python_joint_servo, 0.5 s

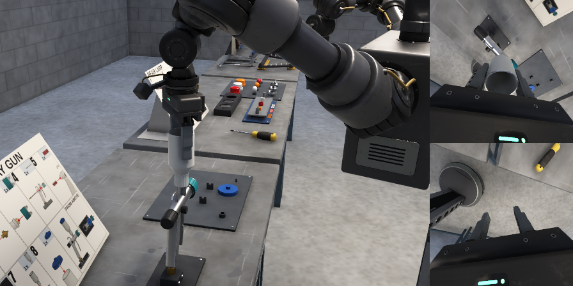R joints 137 61 -121 132 -84 23 110, 378 -391 246, 0 0 -100, 73 -68 0, 52. L joints 145 49 -135 125 -72 28 -152, 416 371 275, 0 0 -100, 79 -62 0, 53. Torso joints 738. Base. Camera -68 1100 624, 45 -82 -36, -87 -49 2
right.servo_j([2.383, 1.058, -2.105, 2.311, -1.464, 0.405, 1.924])
right.gripper.move(0.052)
left.servo_j([2.537, 0.863, -2.350, 2.177, -1.264, 0.481, -2.654])
left.gripper.move(0.053)
torso.move(0.738)
base.move(0.000, 0.000, 0.000)

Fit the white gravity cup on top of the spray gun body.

right.servo_j([2.383, 1.056, -2.105, 2.310, -1.464, 0.405, 1.924])
left.servo_j([2.532, 0.865, -2.346, 2.178, -1.266, 0.478, -2.860])
left.gripper.move(0.065)
